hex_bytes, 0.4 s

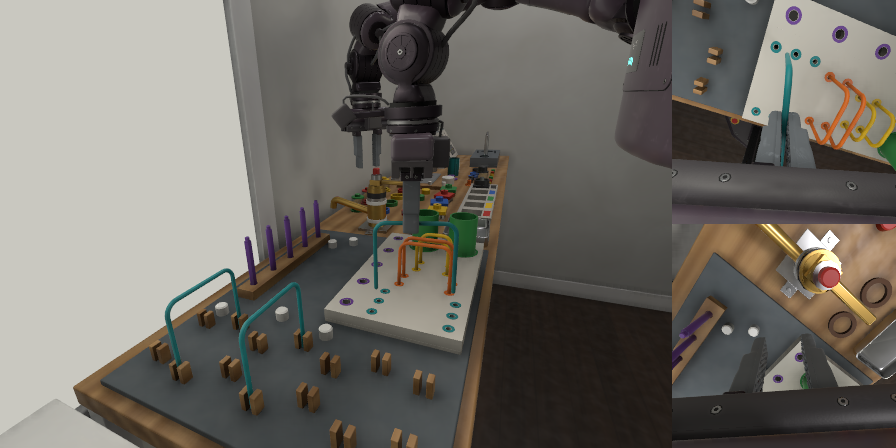R 68 137 817, 0 100 0, 95 0 32, 32. L 94 161 446, 0 100 0, 21 0 98, 5. Base. Camera 327, -2 33 94, 100 5 0

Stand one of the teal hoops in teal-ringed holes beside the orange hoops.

802804801800800800B6379F9698F080B804ADAFFF800800800
